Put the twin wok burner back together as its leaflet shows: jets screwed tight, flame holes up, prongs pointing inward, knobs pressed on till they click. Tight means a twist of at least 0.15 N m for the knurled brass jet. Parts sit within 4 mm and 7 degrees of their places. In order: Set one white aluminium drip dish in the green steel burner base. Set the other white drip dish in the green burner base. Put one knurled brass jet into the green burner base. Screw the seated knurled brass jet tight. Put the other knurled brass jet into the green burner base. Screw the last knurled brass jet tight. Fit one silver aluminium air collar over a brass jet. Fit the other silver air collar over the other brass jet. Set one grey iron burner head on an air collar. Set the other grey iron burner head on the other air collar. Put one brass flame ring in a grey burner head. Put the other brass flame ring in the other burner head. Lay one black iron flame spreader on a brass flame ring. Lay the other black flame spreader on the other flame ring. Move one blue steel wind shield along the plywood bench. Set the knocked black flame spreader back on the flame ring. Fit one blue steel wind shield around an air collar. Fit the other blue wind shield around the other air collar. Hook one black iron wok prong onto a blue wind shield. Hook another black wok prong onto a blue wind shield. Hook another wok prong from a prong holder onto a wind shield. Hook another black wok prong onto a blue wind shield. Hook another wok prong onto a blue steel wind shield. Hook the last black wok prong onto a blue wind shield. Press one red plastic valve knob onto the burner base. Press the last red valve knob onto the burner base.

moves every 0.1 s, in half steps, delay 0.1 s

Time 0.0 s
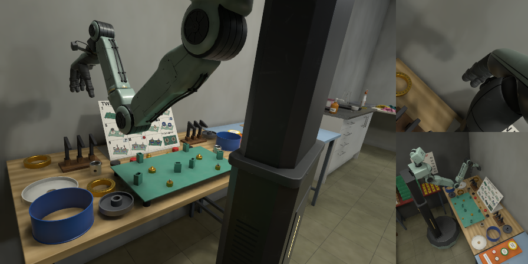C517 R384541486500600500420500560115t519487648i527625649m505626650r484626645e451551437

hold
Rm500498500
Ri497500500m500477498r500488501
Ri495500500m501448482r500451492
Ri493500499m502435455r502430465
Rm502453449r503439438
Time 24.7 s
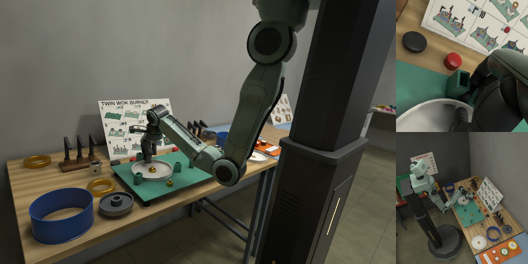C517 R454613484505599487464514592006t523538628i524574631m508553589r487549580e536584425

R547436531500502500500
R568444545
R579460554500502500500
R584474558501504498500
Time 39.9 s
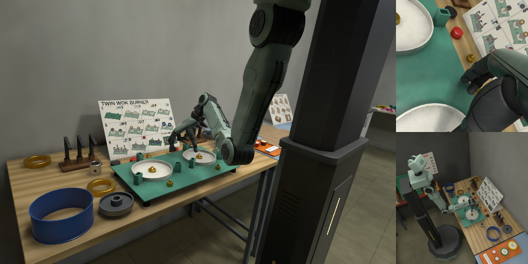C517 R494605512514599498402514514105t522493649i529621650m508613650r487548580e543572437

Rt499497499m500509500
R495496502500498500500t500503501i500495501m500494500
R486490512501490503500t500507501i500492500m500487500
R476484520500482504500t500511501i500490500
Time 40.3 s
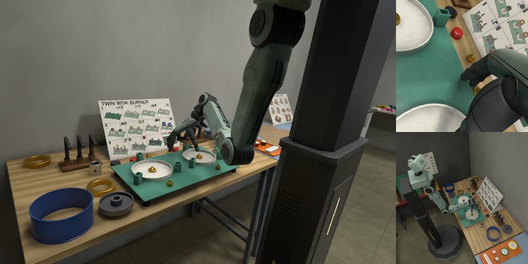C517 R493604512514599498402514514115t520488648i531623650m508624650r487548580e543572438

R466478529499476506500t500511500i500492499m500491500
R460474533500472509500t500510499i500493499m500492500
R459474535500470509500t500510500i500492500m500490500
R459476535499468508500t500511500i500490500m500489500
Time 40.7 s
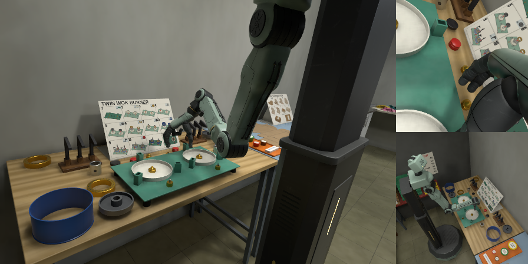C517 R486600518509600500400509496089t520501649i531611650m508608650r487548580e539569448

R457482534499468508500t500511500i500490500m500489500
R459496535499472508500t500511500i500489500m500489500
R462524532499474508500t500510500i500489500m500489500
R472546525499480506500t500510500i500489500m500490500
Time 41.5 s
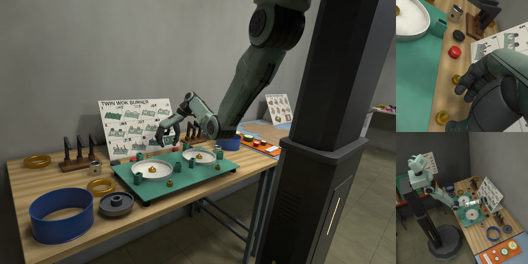C517 R472607529501600500407501463043t520525649i531588650m508586650r487548580e531560466

Rt500510498i500495499m500495499r500500498
Rt500502500i500499500m500499500r500500499
R502506501t500504500i500497500m500499500
R502518501t500498501i500501501m500502501r500500501
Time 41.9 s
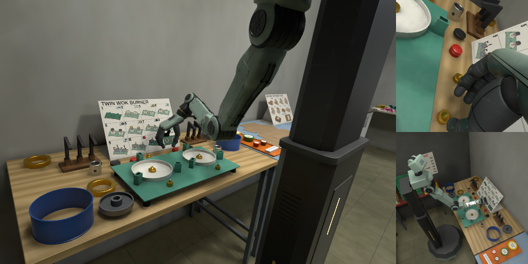C517 R472608529501600501407501463034t520530648i531584650m508583649r487548579e531560465

R500532500499500502500i500501500
R500542500i500501500
R502544501t500499500
R502538501500500500500
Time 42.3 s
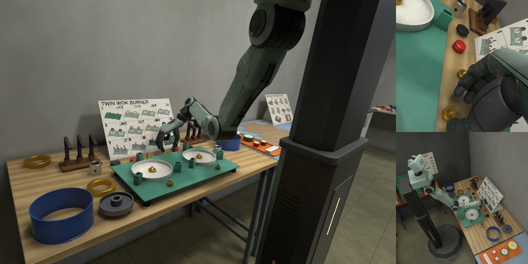C517 R472614529500600500407500463037t520528649i531585650m508584650r487548580e531560465

R500526500
R500512500
hold
hold
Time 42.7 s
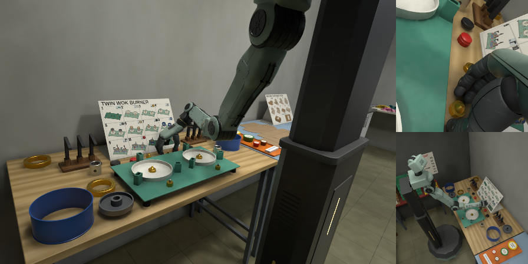C517 R473620529500600500407500463038t520528649i531585650m508584650r487548580e531560465

R500500500t500503500i500497500m500497500
R500498500t500505500i500495500m500495500
Ri500495500m500494500
Rt500504500i500495500m500494500
Rt500504500i500495500m500494500
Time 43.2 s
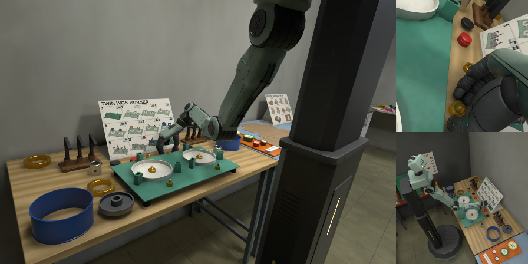C517 R473620529500600500407500463028t520532649i531580650m508579650r487548580e531560465

Rt500504500i500495500m500494500
Rt500504500i500494500m500494500
Rt500504500i500494500m500499500
Rt500501500i500499500m500498499
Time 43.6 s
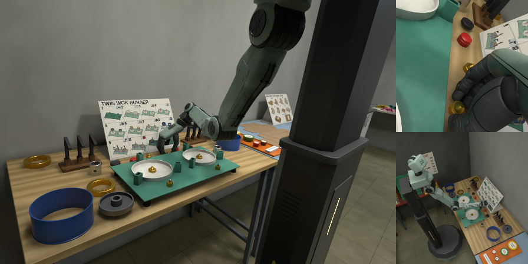C517 R473620529500600500407500463019t520535649i531574650m508573651r487548580e531560465

Rt500506498i499498499m500497498r500500499
Rt500509497i499497498m500495498r500500496
R500496500
R503476499i500495498m500495498r500500496
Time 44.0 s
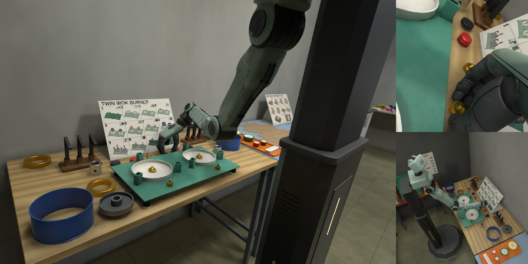C517 R473620529500600500407500463018t520536648i531574650m508573650r487549577e531560465

R508452497500502500500r500500497
R522430490500508500500i499495499r500500497
R538422482498514499500t501509498m500495498r500500497
R558434473497522501500t501511498i499495499m500494498r500501497
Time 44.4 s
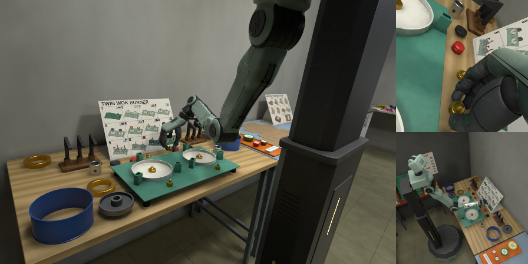C517 R476608527500600501405500468017t519536648i531573650m508572650r487549573e533562463

R575454467499528502500t502512497i499494498r500501497
R587476461498530499500r500501497
R590492458498532499500r500501497
R590500458498534499500
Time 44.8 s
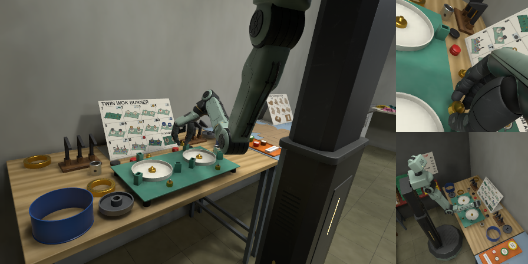C517 R493599520499600501401499488017t520537648i531573650m508572650r487550569e541568451

R589502460498532499500
R578502466499528497500t501511497r500502499
R560502472499522497500
R532502486499512497500
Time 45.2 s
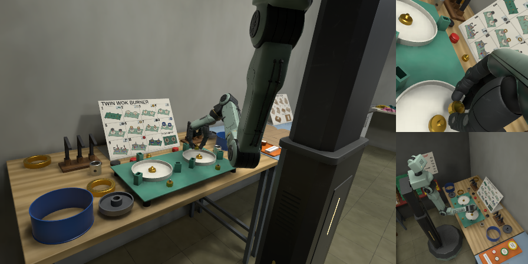C517 R511599512499600501401499512017t520537648i531573650m508572650r487551567e549573434

R511502496
hold
R499502502498500499500
R500500500
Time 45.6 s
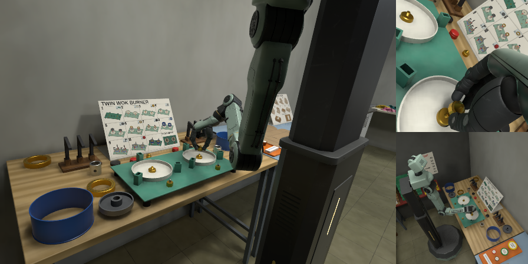C517 R514599510500600500401500515017t520537648i531573650m508572650r487552567e550573431

R500502500
R500514500
R502528501
R502532501
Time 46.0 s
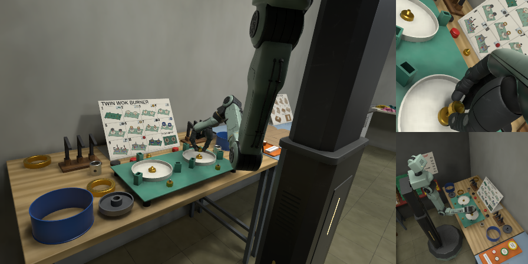C517 R514602511500600500401500515017t520537648i531573650m508572650r487552567e550573431

R501528498
R501516498
hold
hold
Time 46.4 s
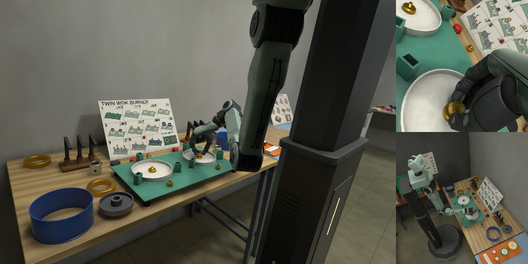C517 R514606511500600500401500515017t520537648i531573650m508572650r487552567e550574429

R501502498500530500500
R501502498500562500500
R501502498500572500500
R501502498501572498500
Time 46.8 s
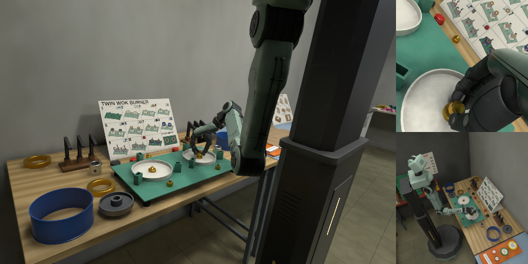C517 R514606511500600500410500543016t520537648i531573650m508572650r487552567e550574422

R501502498501570498500
R501502498500566500500
R501502498502544501500
R501502498502518501500
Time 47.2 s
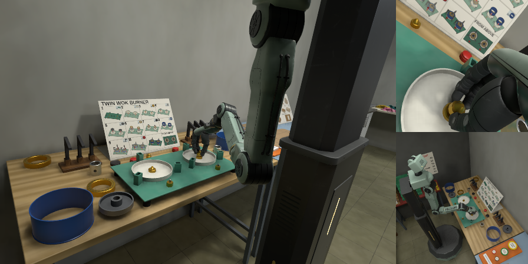C517 R514606511500600500442500581016t519537648i531573650m508572650r487552567e552574409

hold
R500502500
Rt502510497m500495498
Rt501505499i499498499m500498499
Rt499500500i500501500m500501500
Rt500499500
Ri500501500m500501500
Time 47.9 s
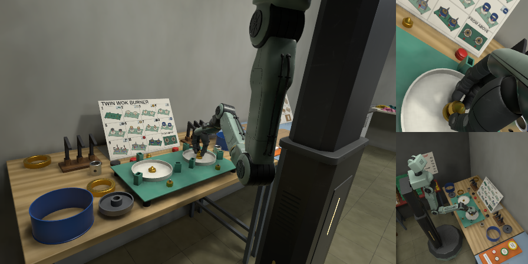C517 R514606511500600500445500583019t519536648i531574650m508573650r487552567e552574407

Rt500499500i500501500m500501500
Rt500498500i500502500m500502500
Rt500494500i500506500m500507500r500499502
Rt500492500i500509500m500512500r500498506
Rt500495500i500507500m500509500
Rm500504500r500499506
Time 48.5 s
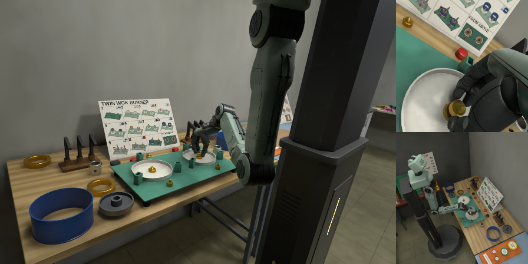C517 R514606510500600500445500583031t519530648i531580650m508580650r487551569e553574407

Rr500499506
Rm500499500r500499506
R495502507r500499504
R487504516r500499502
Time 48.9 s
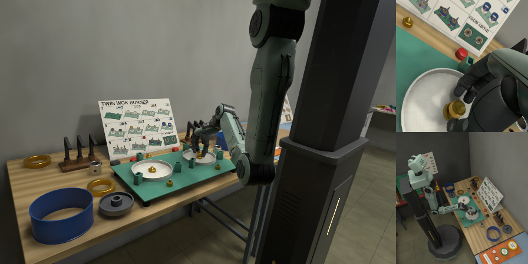C517 R514606510500600500445500583037t519528648i531584650m508584650r487549577e553574407

R477504514498498499500
R470500504500496500500
R467498505500494500500t502505500
R469500515500492500500t502508500
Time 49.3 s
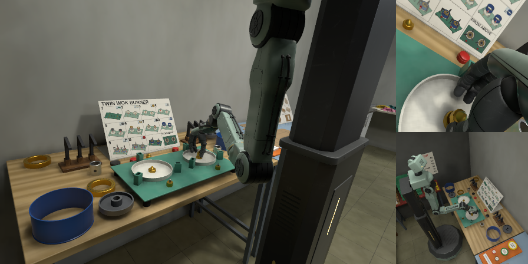C517 R510607512500600499443501583043t518522649i531584650m508584650r487548579e552574411

R478500525502492501500t501510499
R492500534502494501500t499511499
R508500532500494500500t497509498
R520500528500492500500t494506499
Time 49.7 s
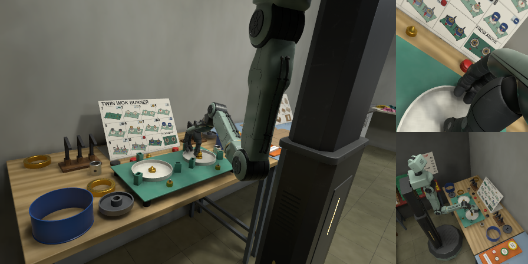C517 R505607516500600499439501579034t524529649i531584650m508580649r487548579e551574417

R529502519500492500500t493501499m500507501
R533504505500494500500t492496501m500508502
R527502488500494500500t495493501m500502500
R521500472500492500500t497491501
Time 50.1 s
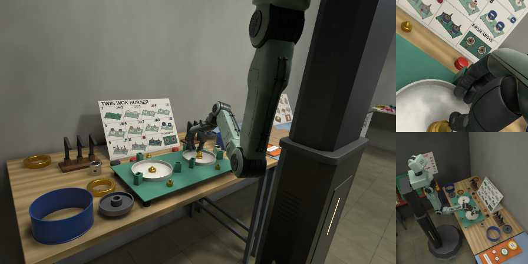C517 R510607520500600500435500576027t519538647i531584650m508584650r487548579e550574419

R508500466500492500500t500491501m500499500
R494502465498492499500t503490502m500499500
R480500472498494499500t506493502
R469500480500494500500t509497501
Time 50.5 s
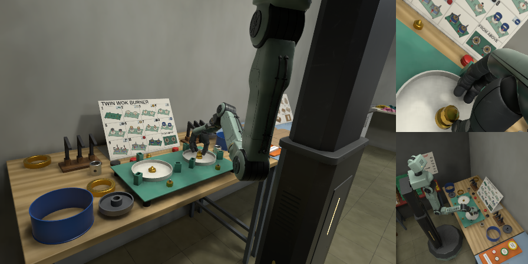C517 R513607514500600500431500572038t511527648i531584650m508584650r487548579e551574414

R464500493500494500500t509502500
R466500509499494502500t508506500
R475500522499494502500t504508499
R487500529500492500500t501507499
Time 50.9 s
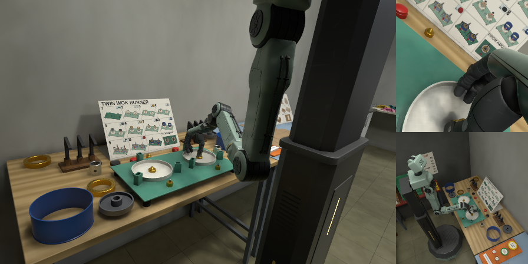C517 R506607512500600499428501569043t522522649i531584650m508584650r487548579e551574415

R502498531502492501500t497507499
R515500531502494501500t494505500
R526502526500494500500t491502500m500507502
R532504516498494499500t490497500m500509502
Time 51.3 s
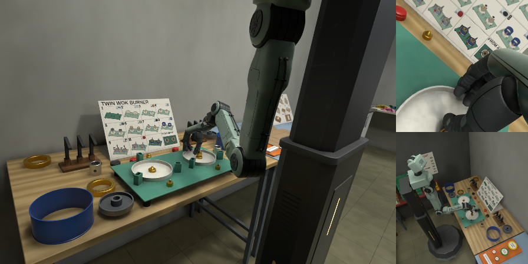C517 R505607517500600500424500565028t528534648i531584650m508577648r487548579e550574421

R533506499498494499500t490491501m499510502
R526504481498492499500t493488502m499508502
R514502467501492498500t497487502m500502501
R501502463501494498500t500489502m500498500
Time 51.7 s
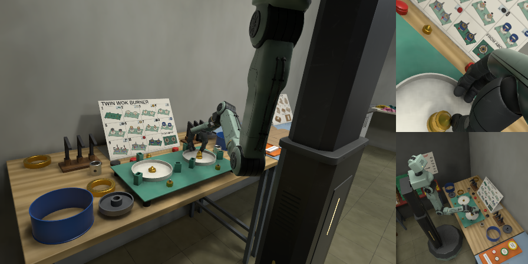C517 R511607518500600500421500561032t515535647i531584650m508587650r487548579e550574421

R486502466498494499500t504492501m500496499
R474500475498492499500t507497501m500497499
R468502488500492500500t508501500
R465500500499494502500t508506500
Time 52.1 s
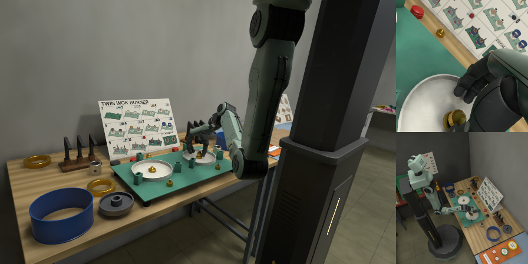C517 R509607511501600500417501556045t513520649i531584650m508584650r487548579e550574417

R470500513499494502500t505510499
R480500526500494500500t502512499
R495498533500494500500t499512499
R509498534502492501500t495509499
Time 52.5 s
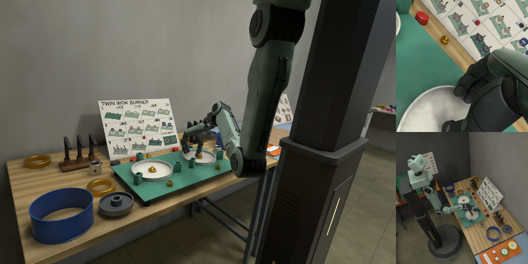C517 R503607513501600499415501552041t526524649i531584650m508584650r487548579e550574421

R524500526502492501500t493504499
R531502513499494502500t492499500
R536502502500494500500t493495501
R536502492500496500500t494490502
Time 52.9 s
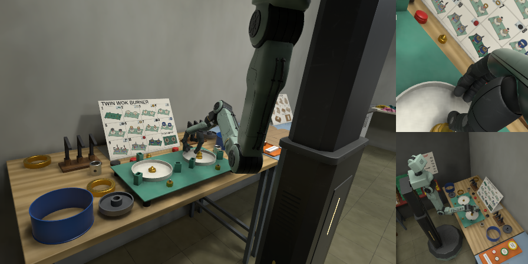C517 R506607517500600499412500547026t522539647i531584650m510585650r487548579e549574426

R524504475498496499500t497487502
R509502465498494499500t501485502
R493502462500492500500t504488502
R478502466500494500500t508494502
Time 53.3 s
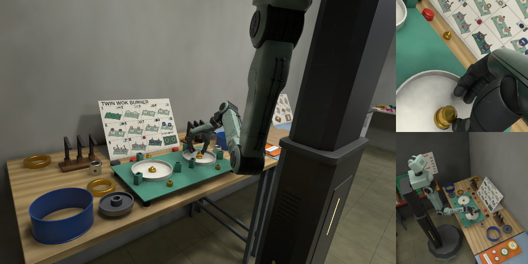C517 R511607514500600500410500543036t512529648i531584650m508583650r487548579e550574423

R478500480500496500500t508500501
Rt507505500
Rt504507499
Rt502507499
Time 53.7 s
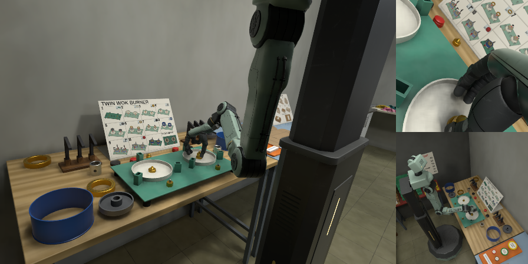C517 R508607509500600500408500540043t520521650i531584650m508583650r487548579e550574420

Rt501507499
R490500502500498500500t500506500
R476500505500496500500t499506500
R473500512500494500500t498506499
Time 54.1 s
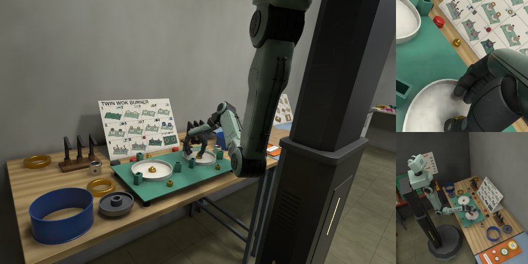C517 R507607509500600500408500539039t523526649i531584650m508583650r487548579e550574420

R477500523500492500500t496506499
R489498530500492500500
R504500532500494500500t494502499
R519500528500494500500t494499500
